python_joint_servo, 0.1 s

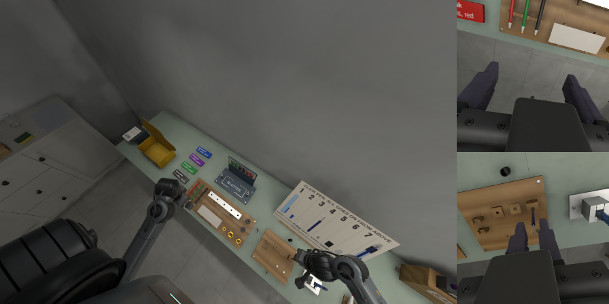R joints 26 51 -61 101 -69 -40 127, 330 -274 122, 0 -1 -100, -7 -100 1, 20. L joints -32 -4 10 132 15 -99 -25, 234 314 211, 0 0 -100, 0 -100 0, 94. Torso joints 693. Base. Camera 216 37 970, 42 28 -86, 55 -84 0
right.servo_j([0.455, 0.885, -1.070, 1.769, -1.205, -0.693, 2.210])
right.gripper.move(0.020)
left.servo_j([-0.566, -0.062, 0.176, 2.297, 0.263, -1.735, -0.441])
left.gripper.move(0.094)
torso.move(0.693)
base.move(0.000, 0.000, 0.000)

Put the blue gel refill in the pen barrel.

right.servo_j([0.438, 0.870, -1.081, 1.723, -1.146, -0.698, 2.153])
